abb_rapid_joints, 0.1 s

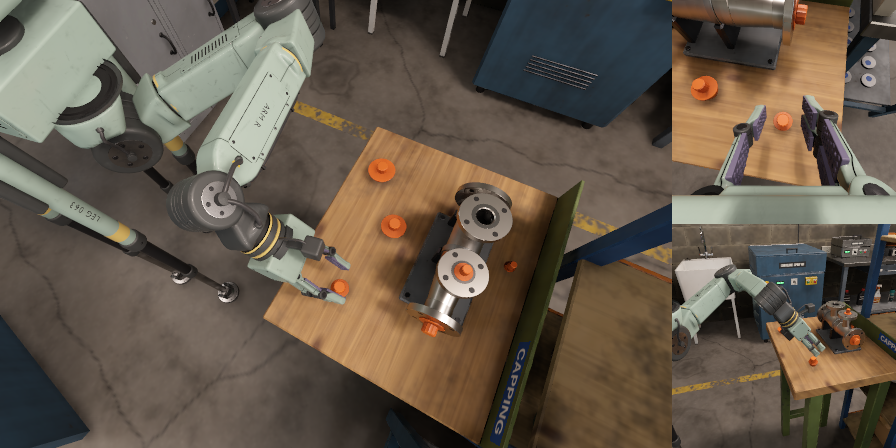R joints -47 104 72 134 106 91 -87, 673 -130 88, 61 -1 -79, -1 -100 0, 45. Torso joints 596. Camera 733 -234 610, -16 35 -92, 95 30 -5
MoveAbsJ [-47.1,103.7,72.1,134.0,105.7,91.3,-87.4], vmax, fine, tool0;
g_MoveTo 45.5;
Set_torso [596.4];

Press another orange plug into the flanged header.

MoveAbsJ [-47.1,103.6,72.6,134.2,106.0,91.3,-87.4], vmax, fine, tool0;
